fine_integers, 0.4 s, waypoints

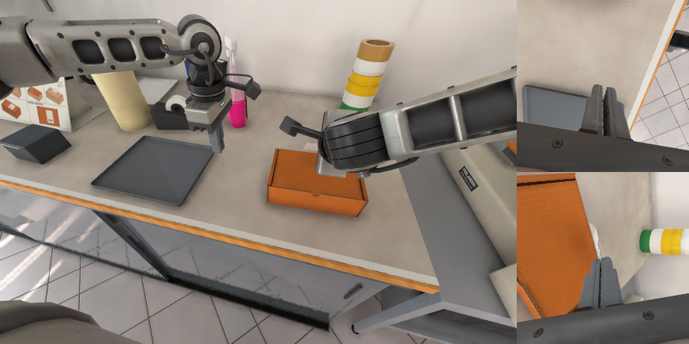R 498 -37 184, 79 5 -61, 61 4 79, 0. L 448 200 172, 0 0 -100, -100 0 0, 4. Base. Head 14 46. Camera 118 20 459, 68 17 -72, 25 -97 0
49846,-3671,18412,16338,17350,8482,7,44839,20012,17218,22179,-22237,39,400,0,0,0,2494,7977

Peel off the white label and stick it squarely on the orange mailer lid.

50408,-3941,16966,16275,17434,8529,0,47719,16462,16557,21519,-21001,2008,0,0,-2,-3,2490,7976
